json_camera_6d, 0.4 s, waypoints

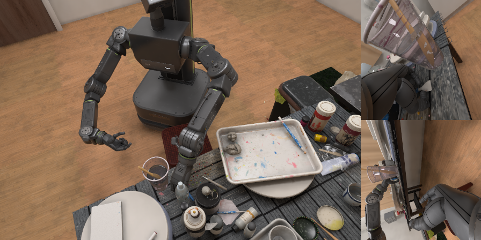R -240 85 1076, 84 -41 -36, 49 86 16, 28, tips 13 12 105, 12 67 105, 5 37 62, -9 34 55, -18 33 50. L 2 244 909, 15 67 73, 55 -67 50, 9, tips 14 -24 90, 15 -55 91, 5 -36 63, -8 -34 56, -18 -33 50. Camera 859, -8 -62 -78
{"right": {"position": [-0.240, 0.085, 1.076], "rotation": [-0.247, 0.308, -0.919, 0.487, 0.859, 0.157], "gripper": 0.028, "thumb": [0.013, 0.012, 0.105], "index": [0.012, 0.067, 0.105], "middle": [0.005, 0.037, 0.062], "ring": [-0.009, 0.034, 0.055], "little": [-0.018, 0.033, 0.050]}, "left": {"position": [0.002, 0.244, 0.909], "rotation": [-0.822, -0.320, 0.470, 0.548, -0.670, 0.501], "gripper": 0.009, "thumb": [0.014, -0.024, 0.090], "index": [0.015, -0.055, 0.091], "middle": [0.005, -0.036, 0.063], "ring": [-0.008, -0.034, 0.056], "little": [-0.018, -0.033, 0.050]}}

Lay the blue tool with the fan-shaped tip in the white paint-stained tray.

{"right": {"position": [-0.240, 0.085, 1.076], "rotation": [-0.247, 0.308, -0.919, 0.488, 0.859, 0.157], "gripper": 0.028, "thumb": [0.013, 0.012, 0.105], "index": [0.012, 0.068, 0.105], "middle": [0.005, 0.037, 0.062], "ring": [-0.009, 0.034, 0.054], "little": [-0.018, 0.032, 0.050]}, "left": {"position": [0.002, 0.245, 0.910], "rotation": [-0.822, -0.320, 0.471, 0.548, -0.671, 0.499], "gripper": 0.001, "thumb": [0.014, -0.028, 0.090], "index": [0.015, -0.047, 0.091], "middle": [0.005, -0.036, 0.063], "ring": [-0.008, -0.034, 0.056], "little": [-0.017, -0.033, 0.050]}}
